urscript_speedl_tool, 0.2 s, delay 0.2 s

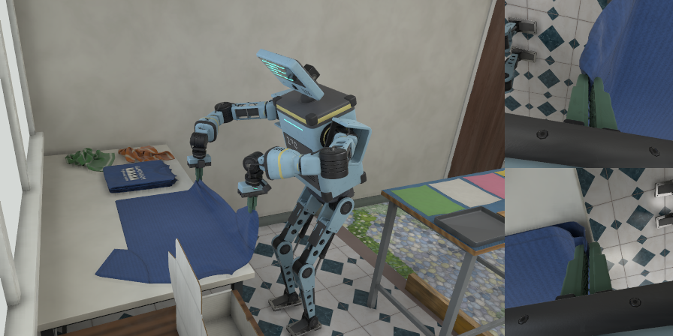R -220 894 1855, 0 100 -1, 92 0 40, 4. L 43 814 1426, 0 100 0, -91 0 -41, 4. Base. Camera 1769, 2 40 91, 100 -6 0

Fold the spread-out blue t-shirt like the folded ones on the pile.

speedl(in_tool([0.001, -0.049, -0.013, 0.00, 0.00, 0.00]), a=5) # right
rq_move(243) # right
speedl(in_tool([0.001, 0.135, -0.034, 0.00, 0.00, 0.00]), a=5) # left
rq_move(243) # left
set_base([0.000, 0.000, 0.00])
